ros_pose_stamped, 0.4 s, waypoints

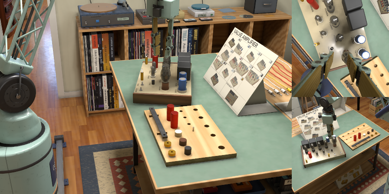R 655 293 227, 0 2 -100, 72 -70 -1, 42. Camera 233 -1270 809, 19 87 -45, 98 -22 0
pose: {position: {x: 0.6547, y: 0.2930, z: 0.2265}, orientation: {x: -0.921, y: -0.390, z: -0.005, w: 0.008}}
gripper: {position: 0.0424}

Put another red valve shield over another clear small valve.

pose: {position: {x: 0.6369, y: 0.1414, z: 0.2221}, orientation: {x: -0.921, y: -0.390, z: 0.001, w: 0.000}}
